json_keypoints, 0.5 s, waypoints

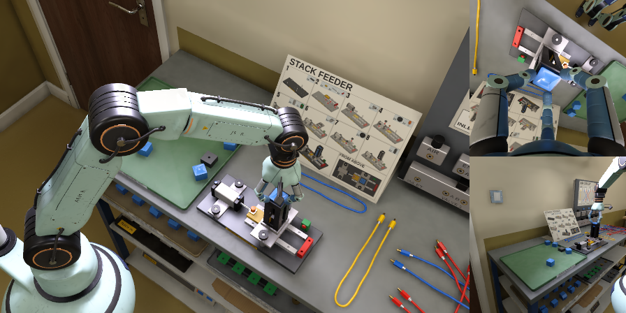R 402 -342 1102, 0 2 -100, 5 100 2, 45, tips 0 -30 146, 27 15 147, -27 15 147. Base. Camera -181 -621 2104, 49 35 -80, 57 -82 -1
{"arm": {"points": [401.7, -343.8, 1221.5, 400.7, -374.3, 1101.0, 403.8, -309.5, 1102.0], "thumb": [0.0, -29.6, 146.4], "index": [27.0, 15.3, 146.6], "middle": [-27.0, 14.8, 146.8]}, "base": [0.0, 0.0, 0.000]}

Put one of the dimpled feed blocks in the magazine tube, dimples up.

{"arm": {"points": [401.8, -343.7, 1221.4, 400.2, -385.0, 1100.7, 404.3, -298.7, 1102.1], "thumb": [0.0, -41.5, 146.4], "index": [36.5, 21.0, 146.7], "middle": [-36.5, 20.5, 146.9]}, "base": [0.1, -0.1, 0.000]}
